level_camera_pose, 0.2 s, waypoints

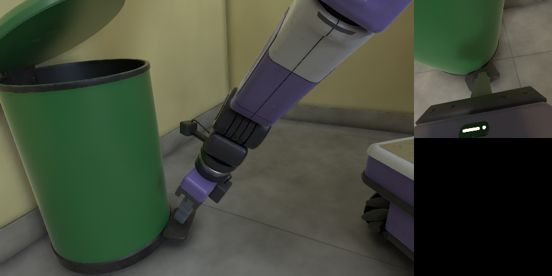R -76 367 471, -46 85 25, 46 -1 89, 0. Camera 416, -3 39 92, 100 7 0
R481592368454585525546499589000

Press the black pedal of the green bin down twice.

R481595368453585524546500589000
